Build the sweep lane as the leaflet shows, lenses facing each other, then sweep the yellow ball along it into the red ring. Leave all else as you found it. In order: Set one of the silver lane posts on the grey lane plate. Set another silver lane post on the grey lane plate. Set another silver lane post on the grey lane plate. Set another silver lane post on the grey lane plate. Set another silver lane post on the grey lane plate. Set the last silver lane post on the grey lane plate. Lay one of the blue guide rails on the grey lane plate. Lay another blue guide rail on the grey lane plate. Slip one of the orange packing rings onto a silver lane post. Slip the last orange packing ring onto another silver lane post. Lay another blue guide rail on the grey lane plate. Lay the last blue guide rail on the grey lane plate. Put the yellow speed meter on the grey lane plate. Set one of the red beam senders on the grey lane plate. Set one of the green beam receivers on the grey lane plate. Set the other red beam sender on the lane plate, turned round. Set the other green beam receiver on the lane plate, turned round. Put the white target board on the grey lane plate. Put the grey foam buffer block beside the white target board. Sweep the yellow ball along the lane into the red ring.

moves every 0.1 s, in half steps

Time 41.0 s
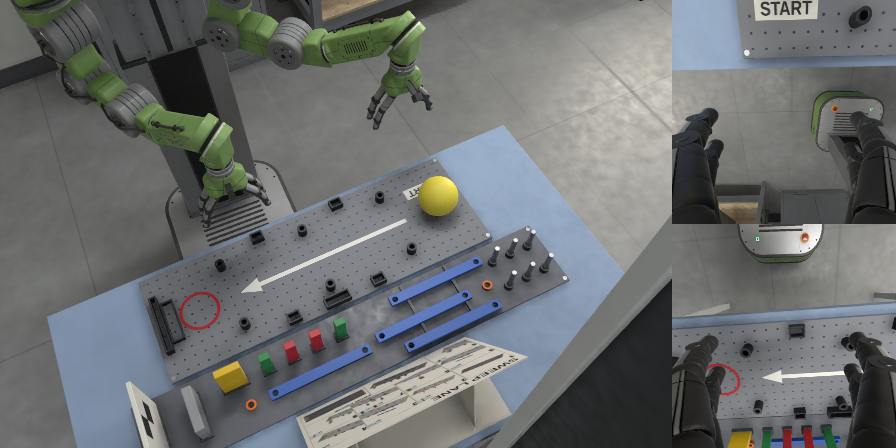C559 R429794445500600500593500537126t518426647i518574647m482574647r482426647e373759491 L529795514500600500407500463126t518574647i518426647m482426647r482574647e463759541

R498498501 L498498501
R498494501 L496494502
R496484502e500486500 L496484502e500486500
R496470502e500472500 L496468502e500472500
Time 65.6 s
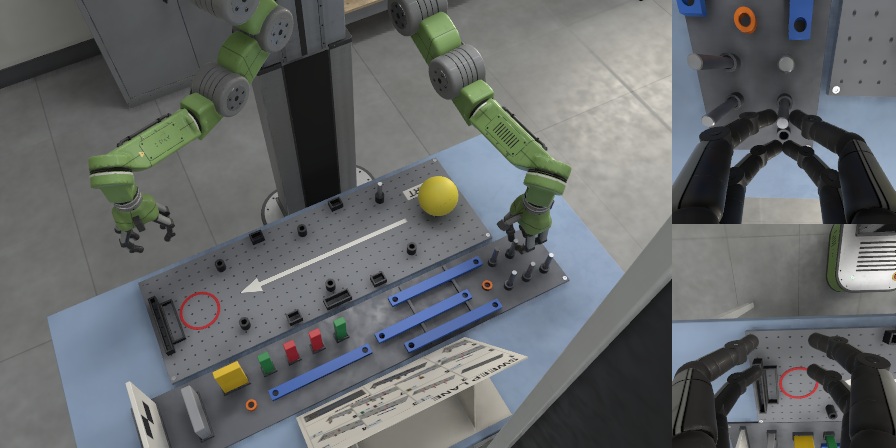C559 R381796428500600500591500541049t518468647i518532647m482532647r482468647e428742489 L596816429500600500458500591011t518512647i518485647m482492648r482506647e558744496

Lt500489496i500516494m500514493r500486493
Lt500479489i500529485m500527482r500472482
Lt500496498i500505498m500508496r500492496
Lt500487494i500518492m500521490r500479489
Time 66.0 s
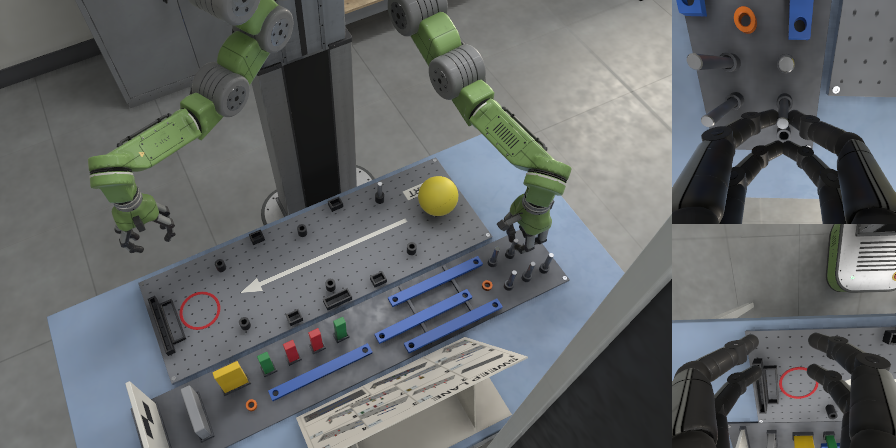C559 R381796428500600500591500541049t518468647i518532647m482532647r482468647e428742489 L596816429500600500458500591006t518510646i518487646m482494646r482504646e558744496

Lt500478488i500531482m500533479r500467478
Lt500475485i500535478m500538474r500463474
Li500535478
hold
hold
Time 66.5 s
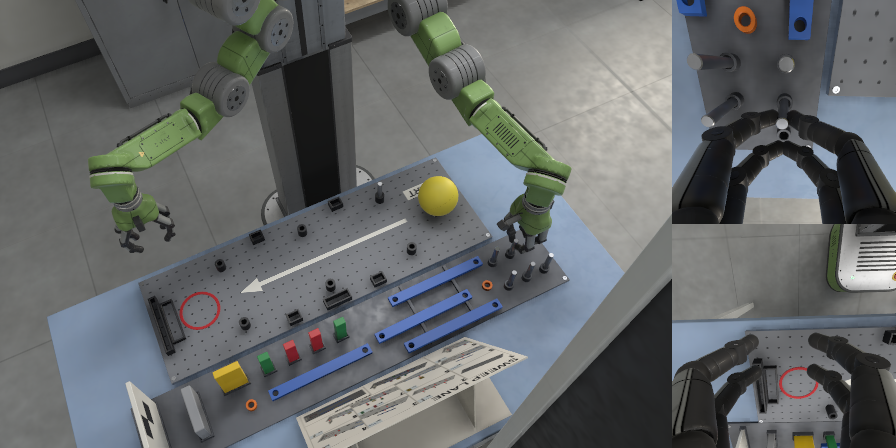C559 R381796428500600500591500541049t518468647i518532647m482532647r482468647e428742489 L596816429500600500458500591005t518509646i518488646m482495646r482504646e557744496

hold
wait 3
L500480504
Re500502500 L498462504e500484500
L493454506
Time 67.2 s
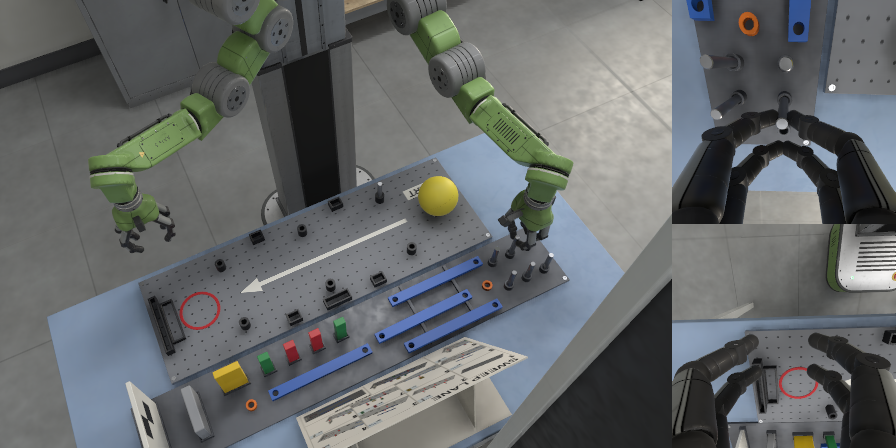C559 R381796428500600500591500541049t518468647i518532647m482532647r482468647e428743489 L596812429500600500458501591005t518509646i518488646m482495646r482504646e557743496

L479456513
L452460525
L423464536
L402472540
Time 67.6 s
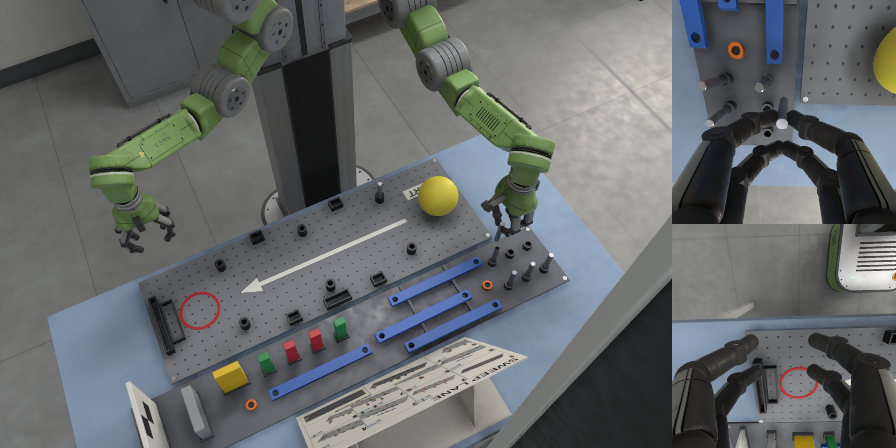C559 R381796428500600500591500541049t518468647i518532647m482532647r482468647e428743489 L584803434501600499458501591005t518509646i518488646m482495646r482504646e551745503

L388480536
L381486527
L379490513
L379494497
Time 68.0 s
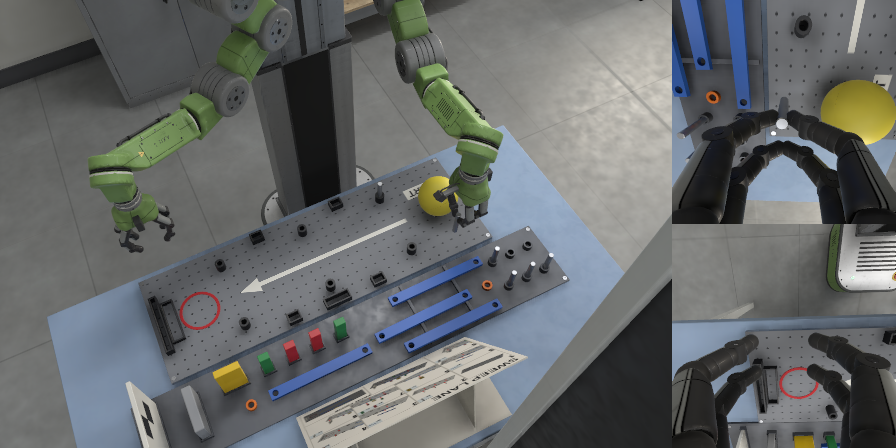C559 R381796428500600500591500541049t518468647i518532647m482532647r482468647e428743489 L559800438501600499459501591005t518509645i518488646m482495646r482504646e539749512

L382498486
Re500502500 L395508480e470498489
L412518481501500503500
L446530489
